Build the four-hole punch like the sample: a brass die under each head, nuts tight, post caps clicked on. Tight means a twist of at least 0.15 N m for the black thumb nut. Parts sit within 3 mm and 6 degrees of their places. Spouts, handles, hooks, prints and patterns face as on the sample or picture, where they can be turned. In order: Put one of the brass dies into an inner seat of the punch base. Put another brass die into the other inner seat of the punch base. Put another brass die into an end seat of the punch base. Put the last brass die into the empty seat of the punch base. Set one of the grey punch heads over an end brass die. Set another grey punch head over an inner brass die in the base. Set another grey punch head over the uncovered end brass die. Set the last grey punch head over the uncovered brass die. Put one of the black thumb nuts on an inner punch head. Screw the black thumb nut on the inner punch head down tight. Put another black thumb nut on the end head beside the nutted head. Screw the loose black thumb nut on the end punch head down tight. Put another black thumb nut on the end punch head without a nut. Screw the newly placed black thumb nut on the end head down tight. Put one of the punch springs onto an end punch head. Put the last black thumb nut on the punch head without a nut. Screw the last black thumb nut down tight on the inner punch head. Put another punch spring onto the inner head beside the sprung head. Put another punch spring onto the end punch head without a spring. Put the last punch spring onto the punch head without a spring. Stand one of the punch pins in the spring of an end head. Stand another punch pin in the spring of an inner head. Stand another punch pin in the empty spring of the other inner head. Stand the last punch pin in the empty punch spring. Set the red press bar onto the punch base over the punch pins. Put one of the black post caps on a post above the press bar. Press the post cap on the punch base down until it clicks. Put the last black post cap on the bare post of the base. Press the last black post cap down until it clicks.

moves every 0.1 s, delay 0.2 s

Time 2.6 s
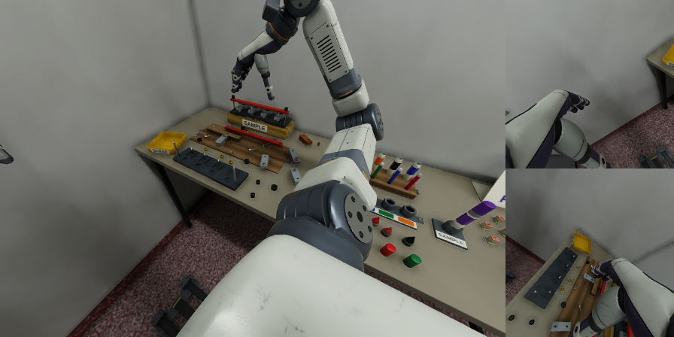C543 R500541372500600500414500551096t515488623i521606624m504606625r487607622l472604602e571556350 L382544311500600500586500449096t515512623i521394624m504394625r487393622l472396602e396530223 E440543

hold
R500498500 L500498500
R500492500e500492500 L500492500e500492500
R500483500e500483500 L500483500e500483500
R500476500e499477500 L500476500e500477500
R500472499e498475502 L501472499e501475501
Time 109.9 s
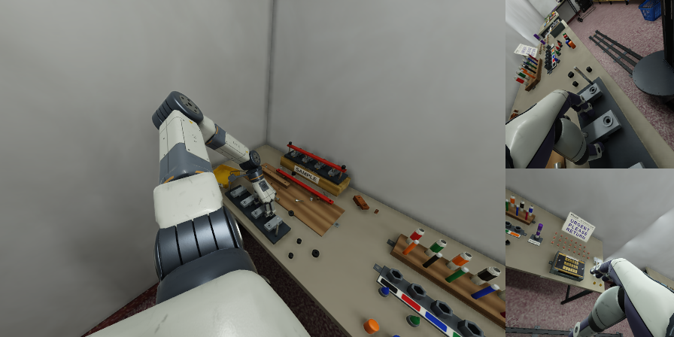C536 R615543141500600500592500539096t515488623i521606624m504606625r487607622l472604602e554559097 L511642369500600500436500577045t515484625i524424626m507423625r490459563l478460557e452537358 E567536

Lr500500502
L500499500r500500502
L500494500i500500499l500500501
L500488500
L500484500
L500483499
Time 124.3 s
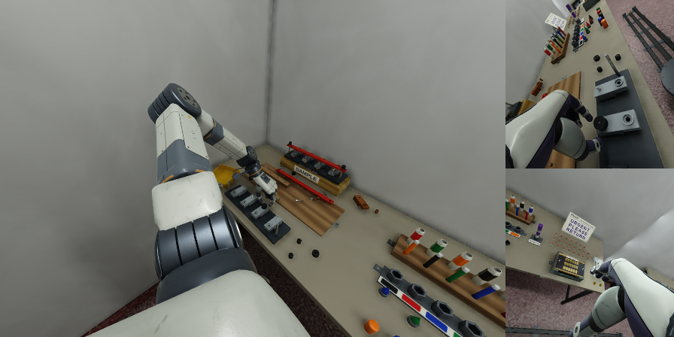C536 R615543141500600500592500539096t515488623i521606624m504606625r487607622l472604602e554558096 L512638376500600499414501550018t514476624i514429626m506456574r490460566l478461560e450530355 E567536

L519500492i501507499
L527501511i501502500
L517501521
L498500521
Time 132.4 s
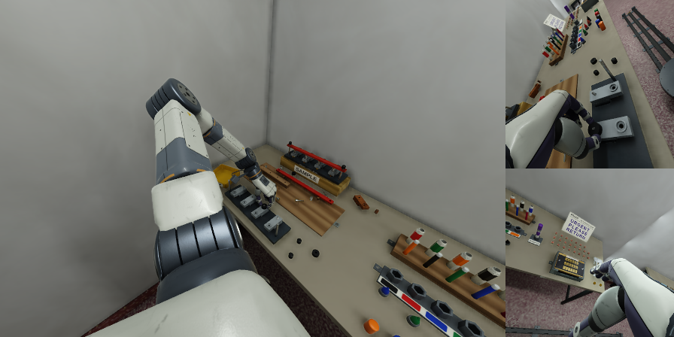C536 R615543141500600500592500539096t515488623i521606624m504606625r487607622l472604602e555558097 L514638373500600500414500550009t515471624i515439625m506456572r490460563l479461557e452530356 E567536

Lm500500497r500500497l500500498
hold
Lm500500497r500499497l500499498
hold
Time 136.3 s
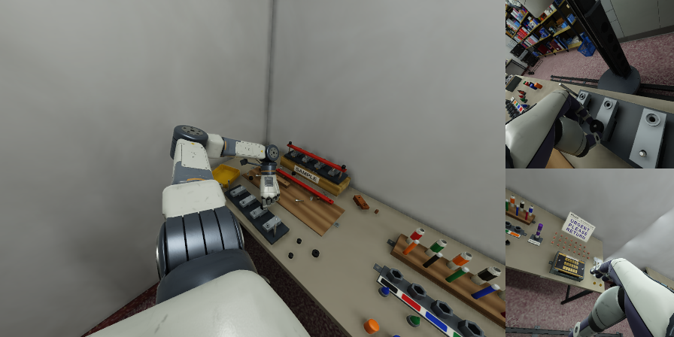C536 R615543141500600500592500539096t515488623i521606624m504606625r487607622l472604602e555558097 L513638373500600500500500600007t519468624i515437625m506455563r490457556l478459551e453561360 E567536

hold
hold
R500500500
Lt496479492i504525490
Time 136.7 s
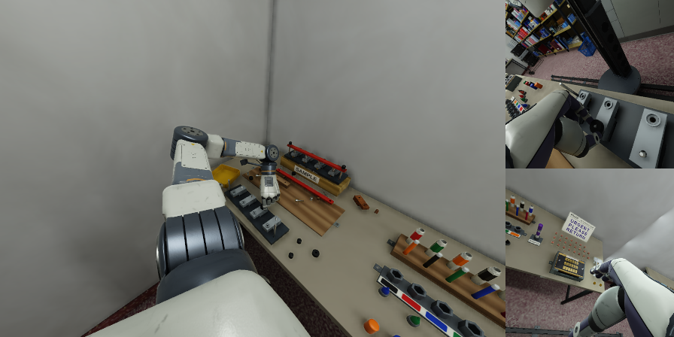C536 R615543141500600500592500539096t515488623i521606624m504606625r487607622l472604602e555558097 L514638373500600500498500600007t518468624i516438626m506455563r490457556l478459551e453559360 E567536

L499499499t498494498i501508498
Lt500501500i500499500
Lt500503500i500497500
L500500500t499505500i500495500m500500501
Lt498506500i500494500m500499503r500500503l501502503
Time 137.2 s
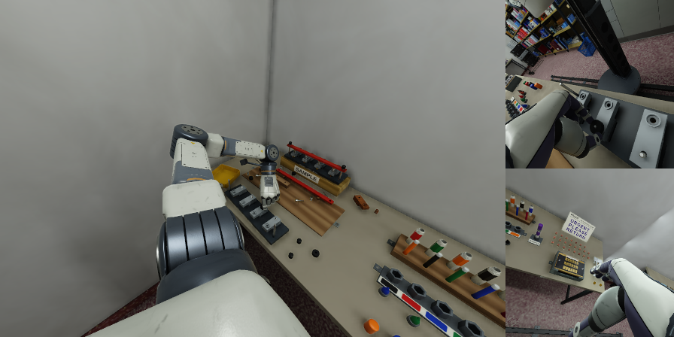C536 R615543140500600500592500539096t515488623i521606624m504606625r487607622l472604602e555558097 L513638372500600500498500600011t519471624i516435626m506455563r490457556l478459551e453558360 E567536

Lt497504500m500502507r500501504l501502505
Li500499499m500502508r500502507l500501504
R500500500 Lm500502507r500501504l500500502
Lr500500503l500500502
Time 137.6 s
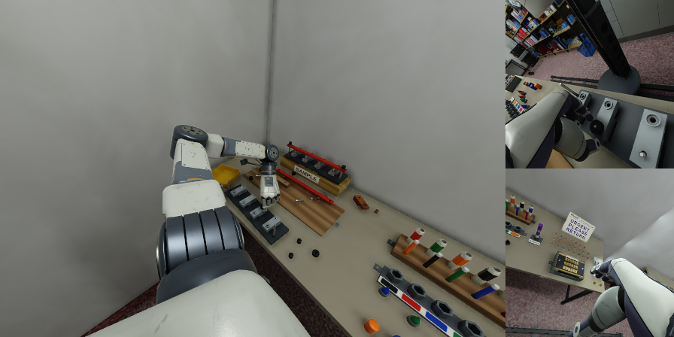C536 R615543140500600500592500539096t515488623i521606624m504606625r487607622l472604602e555558097 L513638372500600500498500600018t516476624i516430626m506456569r490458560l478461555e453559360 E567536

L500498500i499500500m500500502r500500502
L500491499m500500502r500500502
L504485496500499500500t499502500i499498500l501500502
L516485483500496500500i500498500r500501501
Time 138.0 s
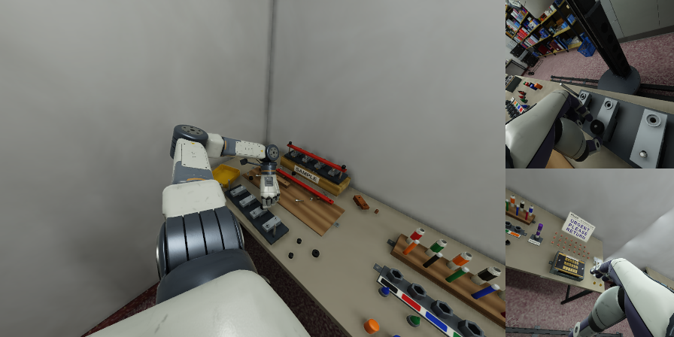C536 R615543140500600500592500539096t515488623i521606624m504606625r487607622l472604602e555558097 L513637372500600500498500600018t516476624i515430625m507457573r490459564l478461557e454556360 E567536

L528489470500493500500r500501501
L536493463500490500500r500501501l500500502
L537496462500488500500l500500501
L538499462500487500500
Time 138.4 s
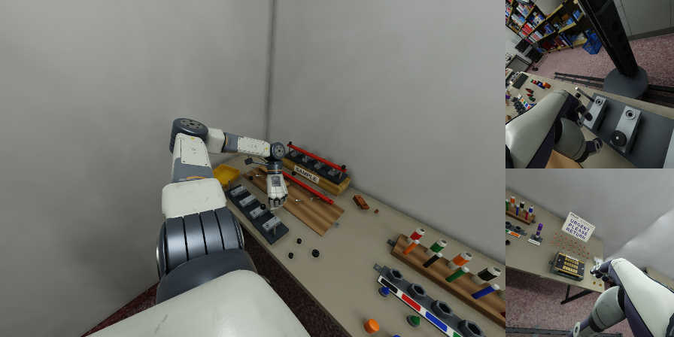C536 R615543140500600500592500539096t515488623i521606624m504606625r487607622l472604602e555558097 L523632362500600500489500599020t515478624i515428625m507457574r490460565l479461559e453557361 E567536

L538500461500486499500
L537502461500485499500
L537503461500485500500
L538506461499486500500
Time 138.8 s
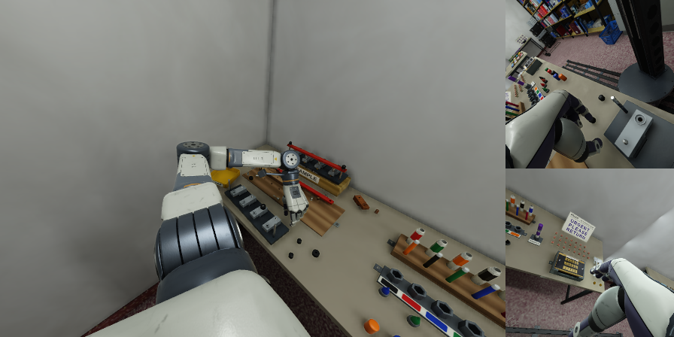C536 R615543140500600500592500539096t515488623i521606624m504606625r487607622l472604602e555558097 L538632346500600501470499595021t515478624i515428625m507457574r490460566l478461559e455574359 E567536

L536508463499487500500
L531513467500490500500
L525517473500492499500
L515517484
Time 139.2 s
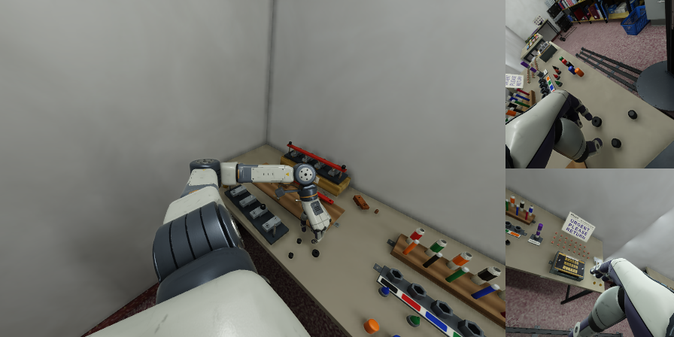C536 R615543140500600500592500539096t515488623i521606624m504606625r487607622l472604602e555558097 L553635331499600500454500589021t515478624i515428625m507457574r490460566l478461559e464588357 E567536

L506513494500498500500
L501507499500499500500
hold
hold
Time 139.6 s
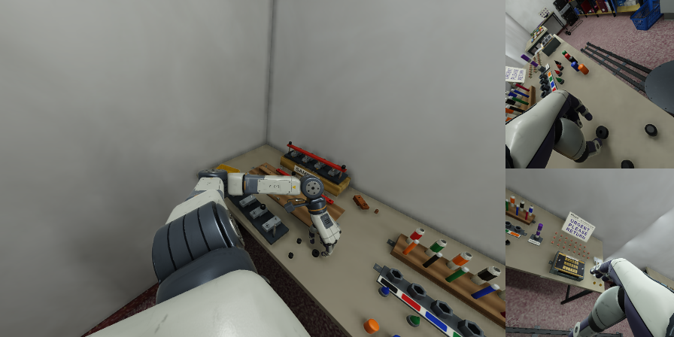C536 R615543140500600500592500539096t515488623i521606624m504606625r487607622l472604602e555558097 L557641326500600500450500586021t515478624i515428625m507457574r490460566l478461559e467593355 E567536

L500501500
L501506500
L501512500
L501516500
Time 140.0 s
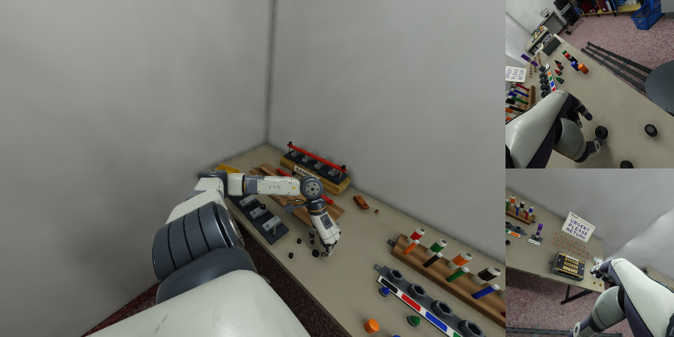C536 R615543140500600500592500539096t515488623i521606624m504606625r487607622l472604602e555558097 L557642326500600500450500586021t515478624i515428625m507457574r490460566l478461559e467594355 E567536

L500516500t500496500i500504500
L500512500
L500507500t500496500i500504500
L500504500t500497500i500504500
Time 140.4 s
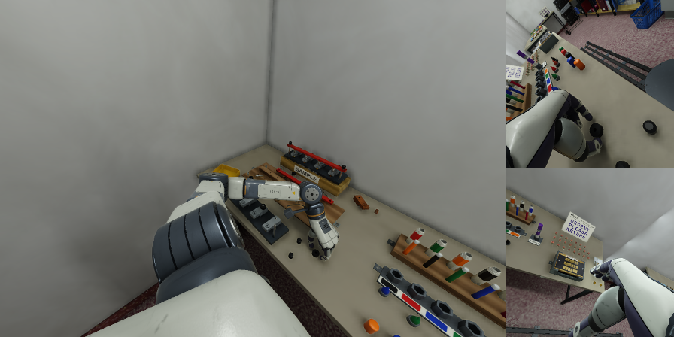C536 R615543140500600500592500539096t515488623i521606624m504606625r487607622l472604602e555558097 L557648326500600500450500586017t515475624i515431625m507457574r490460566l478461559e467596354 E567536

Lt500497500i500504500
Lt500497500i500504500
Lt500496500i500504500
Lt500497499i500503499m500500499
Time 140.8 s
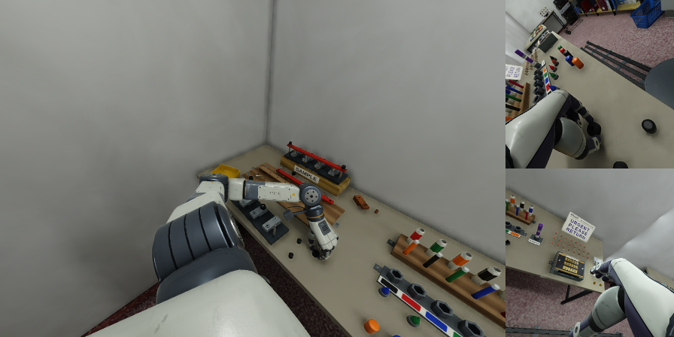C536 R615543140500600500592500539096t515488623i521606624m504606625r487607622l472604602e555558097 L557649326500600500450500586012t515472624i515434625m507457574r490460566l478461559e467597354 E567536

Lt501491497i502510497m500500497r500500498l501500498
Lt501485495i502515495r500500497
L500496500t501484495i502515495m500500497l501500497
L500489500t501485496i502515495m500500497r500500497
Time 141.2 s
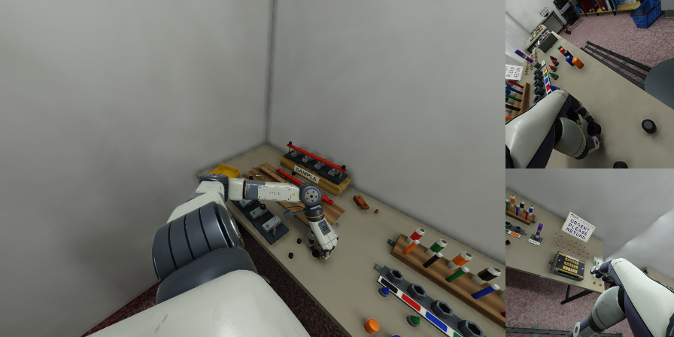C536 R615543140500600500592500539096t515488623i521606624m504606625r487607622l472604602e555558097 L557649326500600500450500586010t515471624i516436625m507457572r490460564l479461558e467597354 E567536

L497477503500498500500m500500497r500500497l501500498
L492466509500494500500m500500497l500500498
L484464518500489500500m500500497r500500497l500500498
L476472526500486500500e465450509
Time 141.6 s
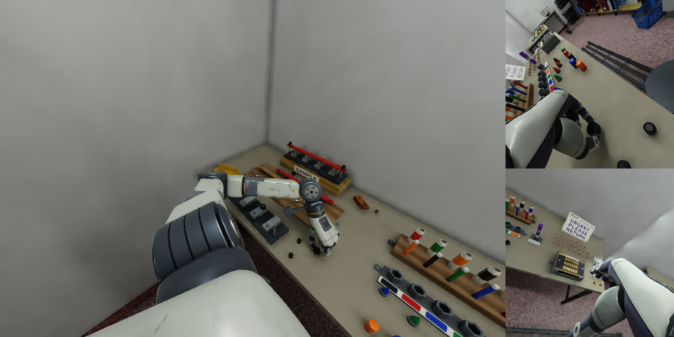C536 R615543140500600500592500539096t515488623i521606624m504606625r487607622l472604602e554558097 L556640328500600500447500585009t515470624i515436625m507457569r490460561l479461555e465591356 E567536

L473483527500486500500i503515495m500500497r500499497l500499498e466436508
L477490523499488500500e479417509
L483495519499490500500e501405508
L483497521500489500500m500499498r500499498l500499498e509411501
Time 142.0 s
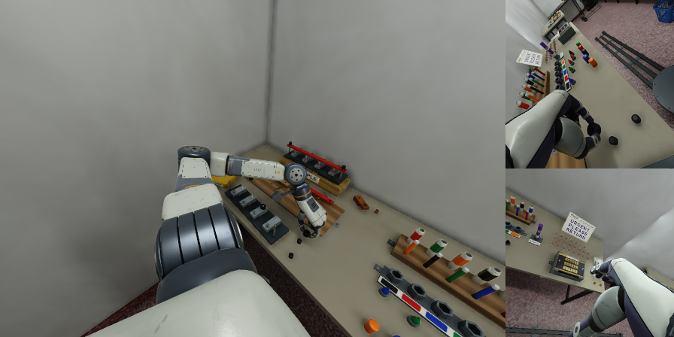C536 R615543140500600500592500539096t515488623i521606624m504606625r487607622l472604602e555559096 L547632338500600500432501573009t515470624i516437625m507457565r490459558l478460553e454565360 E567536

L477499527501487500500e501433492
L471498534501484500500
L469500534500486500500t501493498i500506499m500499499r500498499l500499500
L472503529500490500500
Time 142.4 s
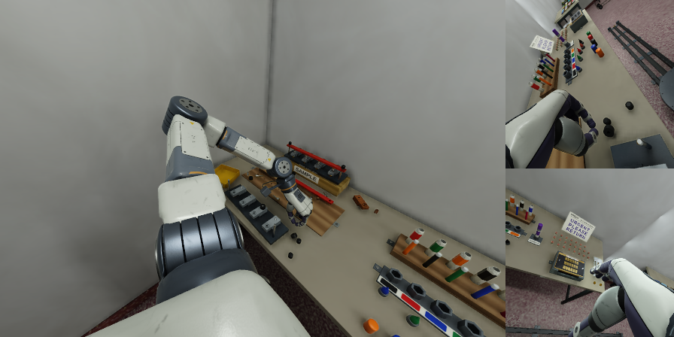C536 R615543141500600500592500539096t515488623i521606624m504606625r487607622l472604602e554558097 L537631349500600500419500559000t516459621i518448621m507456563r490459556l478459551e453535358 E567536

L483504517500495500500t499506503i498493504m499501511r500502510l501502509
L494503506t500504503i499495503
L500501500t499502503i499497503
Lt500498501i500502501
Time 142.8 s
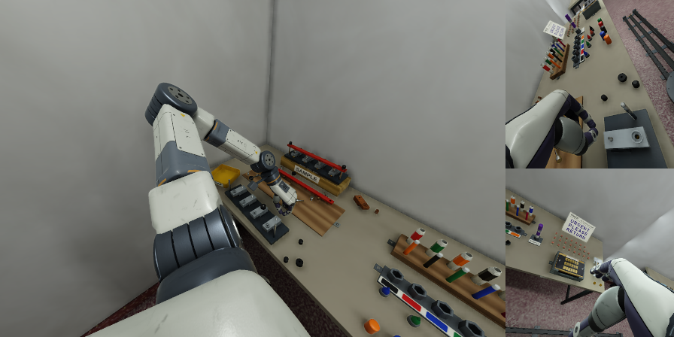C536 R615543140500600500592500539096t515488623i521606624m504606625r487607622l472604602e555558097 L530632357501600500414500551000t515463623i516443625m506457571r490460563l479461558e450532355 E567536

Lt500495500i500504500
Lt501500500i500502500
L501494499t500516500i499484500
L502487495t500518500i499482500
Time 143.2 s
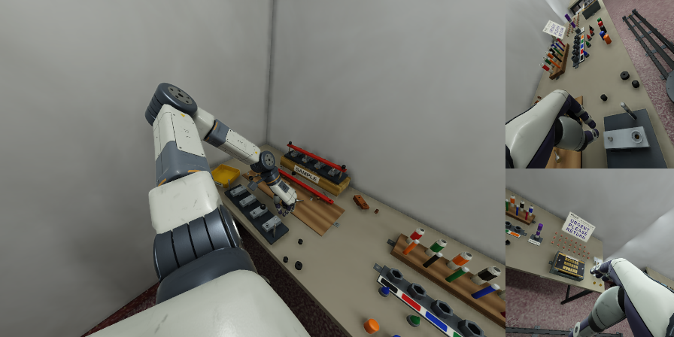C536 R615543140500600500592500539096t515488623i521606624m504606625r487607622l472604602e555558097 L530632357500600500414500552000t515460624i516446626m506456574r490460566l479461560e450532355 E567536

R500500499 L508486479500498500500
L515491461500495500500
L517497449500493500500
L516502445500492500500
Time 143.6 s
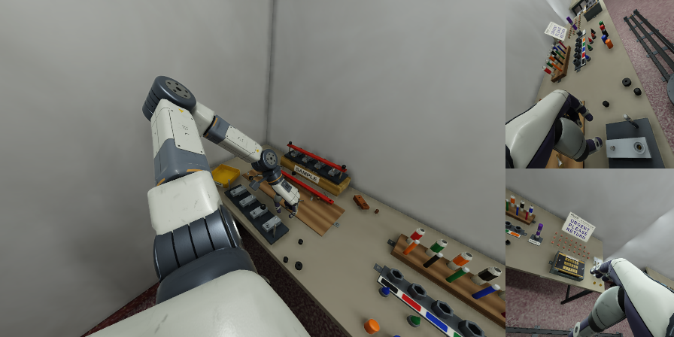C536 R615543140500600500592500539096t515488623i521606624m504606625r487607622l472604602e555558097 L533627348500600501413500549021t515478624i515428626m506456574r490460566l479461560e452526354 E567536

L514508443500492500500
L511514444499493499500
L507521453499494499500
L504528465500495500500
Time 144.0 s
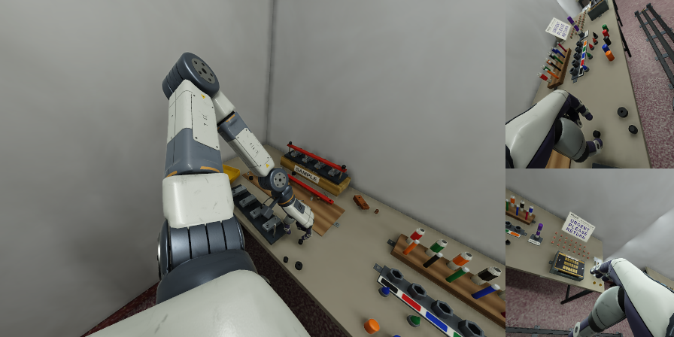C536 R615543140500600500592500539096t515488623i521606624m504606625r487607622l472604602e555558097 L538630325500600501408500539022t515478624i515428626m506456574r490460566l479461560e472516355 E567536

L502527480500497500500e542520509
L501521493e520519508
L500511499500499499500
hold
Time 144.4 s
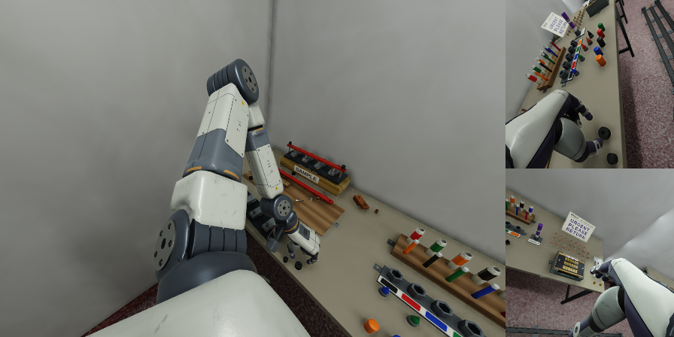C536 R615543140500600500592500539096t515488623i521606624m504606625r487607622l472604602e554558097 L539640315500600500406500535022t515478624i515428626m506456574r490460566l479461560e490522358 E567536

hold
hold
hold
hold
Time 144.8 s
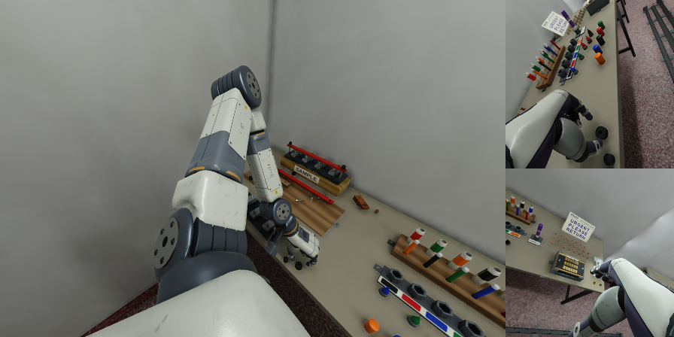C536 R615543140500600500592500539096t515488623i521606624m504606625r487607622l472604602e555558097 L540641315500600501406500534022t515478624i515428626m506456574r490460566l479461560e491523359 E567536

L500507502
L500513502
L499516501
L500515501499500500500t500495500i500506500
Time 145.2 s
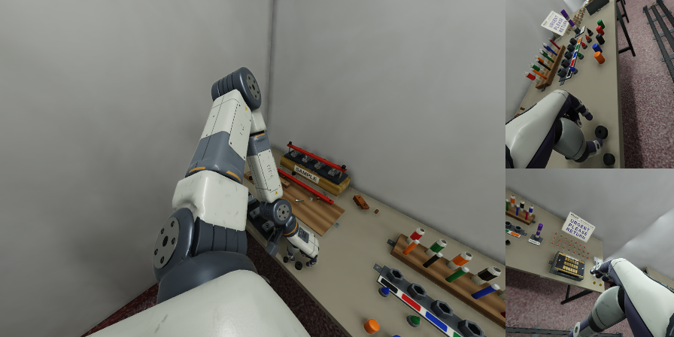C536 R615543140500600500592500539096t515488623i521606624m504606625r487607622l472604602e555558097 L540643316500600501406500534022t515478624i515428626m506456574r490460566l479461560e491525360 E567536

L500512501
L500508500t500495500i500506500
L500504500t500496500i500507500
L500502500t500496500i500506500
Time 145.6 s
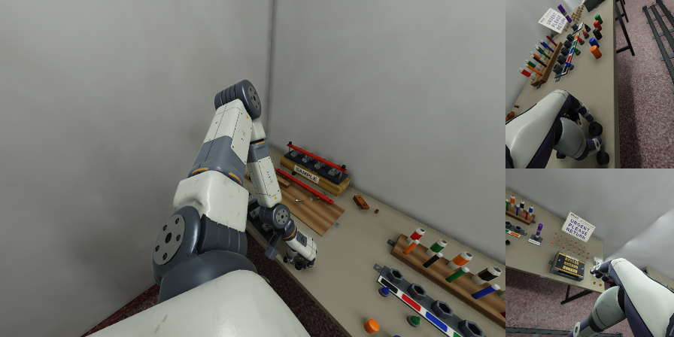C536 R615543140500600500592500539096t515488623i521606624m504606625r487607622l472604602e555558097 L539648316500600500406500534014t515474624i516433626m506456574r490460566l479461560e492531361 E567536

Lt500496500i500507499
Lt500495499i501507498l500500499
Lt501488497i502513496m500500497r500500497l500500497
Lt501482494i503517493
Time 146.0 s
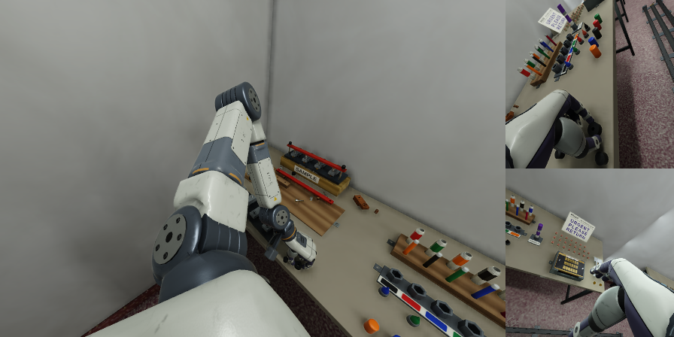C536 R615543140500600500592500539096t515488623i521606624m504606625r487607622l472604602e555558097 L539649316500600500406501534011t515472625i515437626m506456574r490460566l479461560e491532362 E567536

Lm500500497r500500497l501500497
L500496500t501481494i503518494m500500497r500500497l501499498
L500489500t501482495m500500497r500500497l501499498e502487495
L502479505m500500497r500500497l500500498e493477493
